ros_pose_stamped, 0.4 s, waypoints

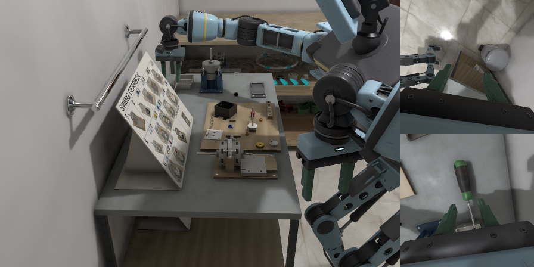R 563 -617 90, 5 13 -99, 93 -38 0, 44. L 436 346 232, -1 0 -100, 100 0 -1, 64. Base. Camera 795 879 721, -19 -84 -51, -97 24 -3
right_pose: {position: {x: 0.5627, y: -0.6172, z: 0.0895}, orientation: {x: -0.828, y: -0.557, z: -0.056, w: 0.038}}
right_gripper: {position: 0.0444}
left_pose: {position: {x: 0.4359, y: 0.3461, z: 0.2318}, orientation: {x: -0.707, y: -0.707, z: 0.001, w: 0.004}}
left_gripper: {position: 0.0643}
base: {forward: 0.0000, left: 0.0000, turn_left: 0.000}

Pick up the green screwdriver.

right_pose: {position: {x: 0.5627, y: -0.6172, z: 0.0755}, orientation: {x: -0.828, y: -0.557, z: -0.057, w: 0.036}}
left_pose: {position: {x: 0.4360, y: 0.3462, z: 0.2317}, orientation: {x: -0.707, y: -0.707, z: 0.001, w: 0.004}}
base: {forward: -0.0006, left: 0.0002, turn_left: 0.000}
